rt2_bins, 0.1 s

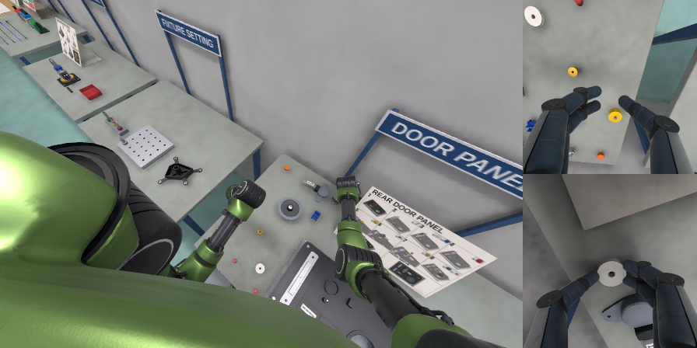R 639 -204 17, 0 0 -100, -87 50 0, 31, tips 0 -23 144, 12 26 146, -12 24 146. L 343 221 171, 0 0 -100, 26 97 0, 24, tips 0 21 145, 12 -20 147, -12 -20 146. Base. Camera 97 26 930, 49 19 -85, 37 -93 0

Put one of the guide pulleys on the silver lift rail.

0 128 129 139 128 128 128 223 128 128 128 128 128 128 128 128 128 128 128 128 128 128 128 207 128 128 128 128 128 128 128 128 128 128 128 128
